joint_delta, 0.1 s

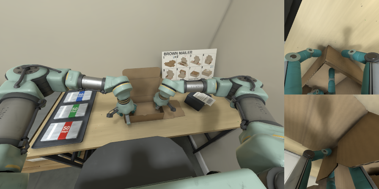R joints 82 42 -95 120 -148 95 140, 493 -173 14, 32 2 -95, -4 100 1, 2, tips 0 -9 143, 0 5 143, -13 4 147. L joints 94 19 -104 113 -119 92 134, 413 35 35, 0 0 -100, 38 92 0, 60, tips 0 36 138, 32 -19 138, -36 -21 140. Torso joints 294. Base. Camera 106 -12 531, 69 -9 -72, -13 -99 0

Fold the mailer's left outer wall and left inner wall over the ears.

R496503500501498497502498t500513492i494489494m503494498 L500500500501500501501497t500500500i500500501m504504498 B500500500
